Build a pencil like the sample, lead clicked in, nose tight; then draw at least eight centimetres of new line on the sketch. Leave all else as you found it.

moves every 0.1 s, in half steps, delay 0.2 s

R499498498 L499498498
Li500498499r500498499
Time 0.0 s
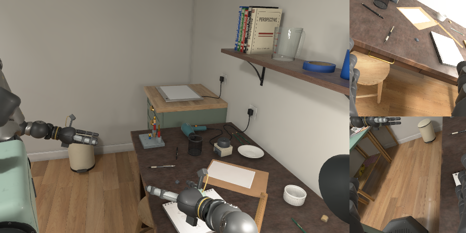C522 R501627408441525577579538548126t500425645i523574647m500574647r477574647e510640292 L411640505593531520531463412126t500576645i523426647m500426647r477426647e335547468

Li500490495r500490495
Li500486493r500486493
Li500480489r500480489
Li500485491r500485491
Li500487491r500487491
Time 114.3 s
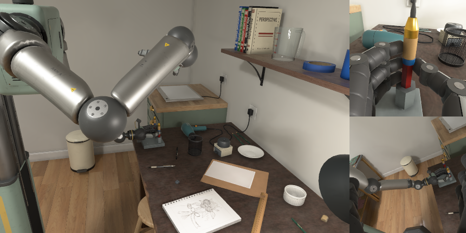C522 R488542486465525590589538524126t500425645i523574647m500574647r477574647e463555373 L479669592595500532532500405007t500513644i523488647m500488646r477488647e376607536

L497472499
L497454499
L497444499503500501500
L495444498514500507500
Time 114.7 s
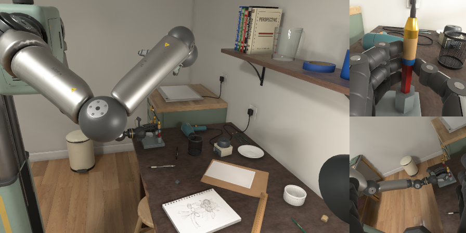C522 R488542487465525590589538524126t500425645i523574647m500574647r477574647e463555373 L479665592595500532532500405007t500513644i523488647m500488646r477488647e375608533

L493446499530500517500
L490458498554504530500
L488468497575506542500
L484476499584510546500e456498487
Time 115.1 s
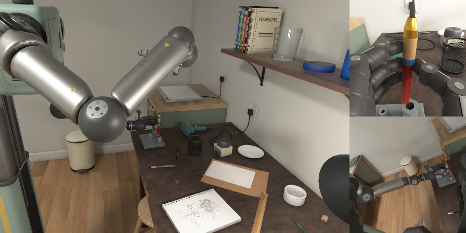C522 R488542486465525590589538524126t500425645i523574647m500574647r477574647e463555373 L478654592595504532530519407007t500513644i523488647m500488646r477489647e370608522

L483480497586514546500
L482484495585518544500
L482486495586520546500
L482486495584524546500
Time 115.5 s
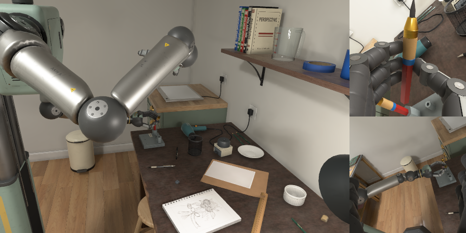C522 R488542486465525590589538524126t500425645i523574647m500574647r477574647e463555373 L475649591594517530506577437007t500513644i523488647m500488646r477489647e360607519

L482488495581526544500
L480488496583530545500
L480490496582534543500
L482490495580538542500e460490550
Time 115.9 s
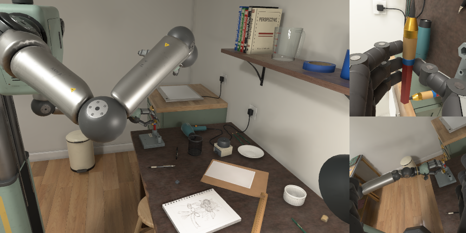C522 R488542486465525590589538524126t500425645i523574647m500574647r477574647e463555373 L471647590591531527468595498007t500513644i523488647m500488646r477489647e348606524

L481490493577540541500
L480488494577542541500
L480488494576544539500
L480488494571546537500
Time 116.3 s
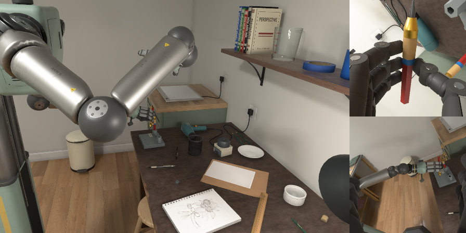C522 R488542486465525590589538524126t500425645i523574647m500574647r477574647e463555373 L467646588586544524451562561007t500513644i523487647m500488646r477489647e338604535

L481490493562544533500
L484492494545534525500
L488494497527520514500
L492496497512510507500
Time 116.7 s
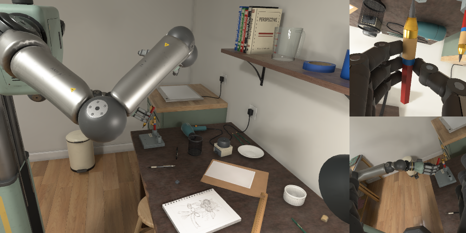C522 R488542487465525590589538524126t500425645i523574647m500574647r477574647e463555373 L463644587581555521468510594007t500513644i523487647m500488646r477489647e330598551

hold
hold
Lt500475486i500517492m500516493
B500500499
B501497493
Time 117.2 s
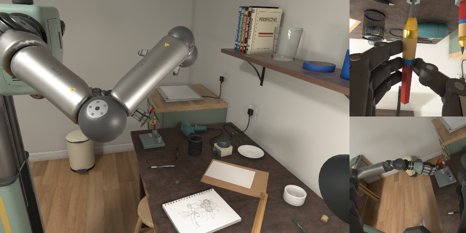C522 R488542486465525590589538524126t500425645i523574647m500574647r477574647e463555373 L462643587579558521475500597007t500513644i523487647m500488646r477489647e329596555

B502493481
L500498496502500499500 B503488467
L501496493 B503484454
B504480444
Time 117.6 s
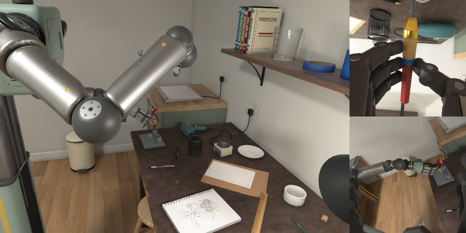C522 R489542481469525592590538521126t500425645i523574647m500574647r477574647e461555369 L467644582580557517478501598007t500513644i523488647m500488646r477489647e332596555

B505477436
B505474431
B505474427
B504474427
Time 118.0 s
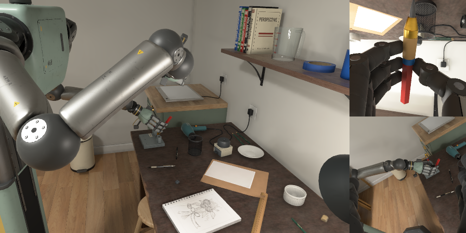C522 R493542448486525596592538504126t500425645i523574647m500574647r477574647e447555346 L490643552582557503496500600007t500513644i523488647m500488646r477489647e350596551

B504475430
B504476434
B504480443
B504484454
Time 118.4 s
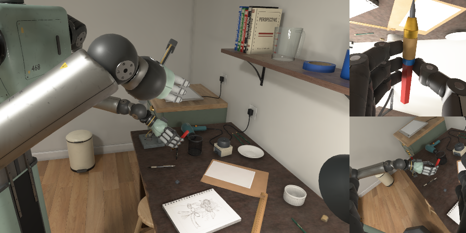C522 R490542410507525597591538484126t500425645i523574647m500574647r477574647e422555320 L509643511581557485518500598007t500513644i523488647m500488646r477489647e373596541

B503488466
B502493479
hold
hold
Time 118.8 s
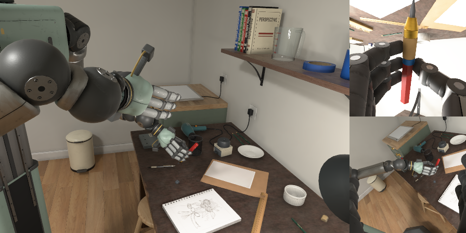C522 R484542387519524595588538472126t500425645i523574647m500574647r477574647e403555306 L516643485578557475531500595007t500513644i523488647m500488646r477489647e387596532

hold
hold
hold
L498498496
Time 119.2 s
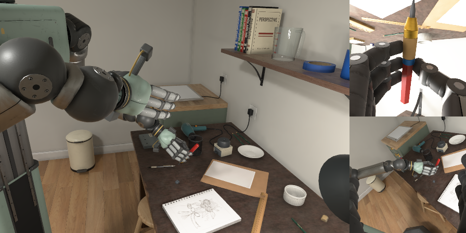C522 R484542388520525595588538472126t500425645i523574647m500574647r477574647e402555305 L517644486578557474531500595007t500513644i523488647m500488646r477489647e388596531

L507498492
L519498484
L540500468
L558502450
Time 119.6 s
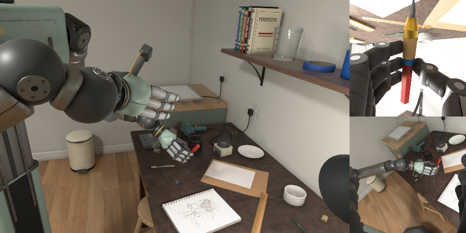C522 R484542387520525595588538472126t500425645i523574647m500574647r477574647e402555305 L518643484578557474531500595007t500513644i523488647m500488646r477489647e389597531

L571506440
L577512434
L580516431
L576522435e583516432
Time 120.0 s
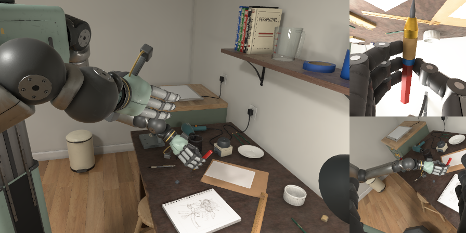C522 R484542387520525595588538472126t500425645i523574647m500574647r477574647e402555305 L532645473578557474531500595007t500513644i523488647m500488646r477489647e401602524

L575530438
L573538439
L568546443
L561554447
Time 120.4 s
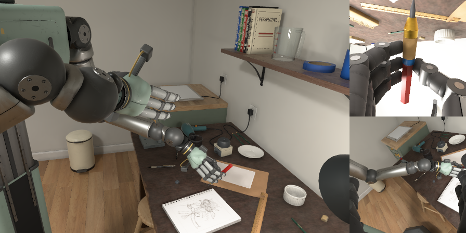C522 R484542387520525595588538472126t500425645i523574647m500574647r477574647e401555305 L550651458578557474531500595007t500513644i523488647m500488646r477489647e420605510

L547552460
L533544471
L519532484
L511522490
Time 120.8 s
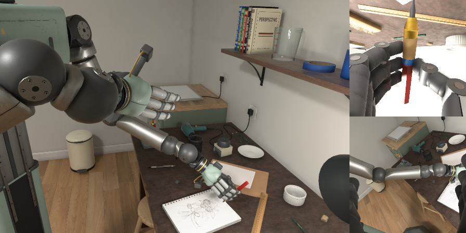C522 R484542387520525595588538472126t500425645i523574647m500574647r477574647e401555305 L562663447578557474531500595007t500513644i523488647m500488646r477489647e436603497

L504510498501500502500t500476487m500517492r500516493
hold
hold
hold
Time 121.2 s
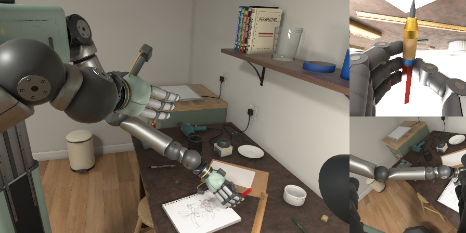C522 R484542387520525595588538472126t500425645i523574647m500574647r477574647e401555305 L565667445578558474531500595007t500513644i523488646m500489646r477489647e441601492

hold
hold
L497496504
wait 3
L498500501
L498504501
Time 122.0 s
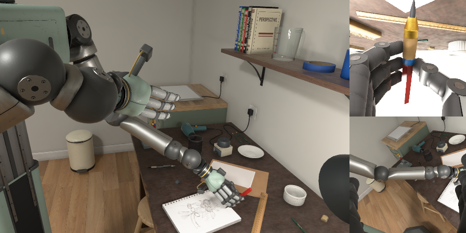C522 R484542387520525595588538472126t500425645i523574647m500574647r477574647e401555305 L565667446578558474531500595007t500514644i523488646m500489646r477489647e441601492

L498506501
L498506501
L499508503
L499508503
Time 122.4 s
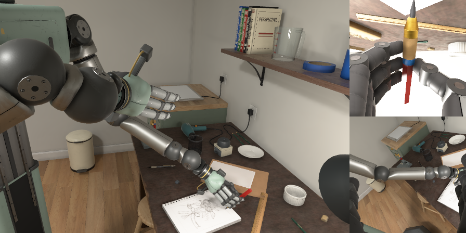C522 R484542387520525595588538472126t500425645i523574647m500574647r477574647e401555305 L565668445578558474531500595007t500514644i523488646m500489646r477489647e441601492

L498508501
L498510501
L498508501
L498508501
